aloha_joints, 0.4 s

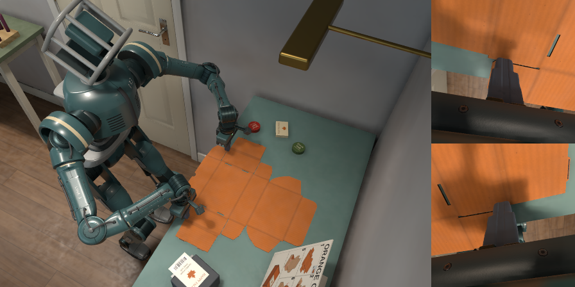R joints 57 37 -69 104 64 -94 60, 435 -143 829, 1 2 -100, 1 -100 -2, 0. L joints 47 44 -55 107 62 -99 51, 431 215 830, 0 0 -100, 0 -100 0, 0. Torso joints 377. Base. Camera 867 -659 2061, -31 55 -78, 89 46 -3
[0.815, 0.774, -0.967, 1.861, 1.077, -1.726, 0.884, 0.00, 0.991, 0.644, -1.206, 1.814, 1.123, -1.646, 1.050, 0.00, 0.377, 0.000, 0.000, 0.000]

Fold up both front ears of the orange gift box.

[0.713, 0.903, -0.949, 1.937, 1.081, -1.641, 0.844, 0.00, 0.913, 0.752, -1.212, 1.918, 1.091, -1.596, 1.059, 0.00, 0.377, 0.000, 0.000, 0.000]
